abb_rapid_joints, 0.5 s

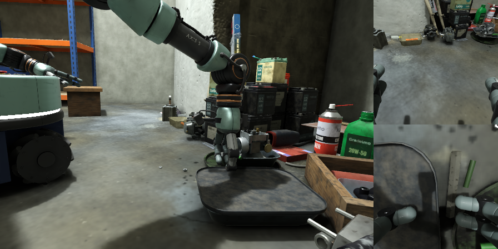R joints 27 23 36 16 -69 -63, 466 -490 44, -8 -8 -99, 70 71 -12, 45, tips 0 -31 130, 12 30 131, -12 31 131. L joints -33 38 104 114 -30 -3, 405 261 224, 69 -61 -39, -66 -75 0, 126, tips 0 75 145, 12 -74 147, -12 -74 147. Torso joints 132. Camera 16 -761 251, 73 66 -20, 67 -74 3
T_ROB_R: MoveAbsJ [26.7,23.1,35.5,16.2,-68.7,-63.4], vmax, fine, tool0;
T_ROB_R: g_MoveTo 44.6;
T_ROB_R: Set_thumb [0.0,-31.3,129.6];
T_ROB_R: Set_index [11.5,29.9,131.1];
T_ROB_R: Set_middle [-11.5,30.9,131.0];
T_ROB_L: MoveAbsJ [-32.6,37.7,104.1,114.5,-30.0,-3.1], vmax, fine, tool0;
T_ROB_L: g_MoveTo 126.1;
T_ROB_L: Set_thumb [0.0,75.2,145.4];
T_ROB_L: Set_index [11.5,-74.1,146.5];
T_ROB_L: Set_middle [-11.5,-74.1,146.5];
Set_torso [132.3];

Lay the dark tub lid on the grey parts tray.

T_ROB_R: MoveAbsJ [12.1,27.7,65.4,21.9,-80.3,-55.5], vmax, fine, tool0;
T_ROB_R: g_MoveTo 44.4;
T_ROB_R: Set_thumb [0.0,-31.2,129.6];
T_ROB_R: Set_index [11.5,29.5,130.9];
T_ROB_R: Set_middle [-11.5,31.0,130.9];
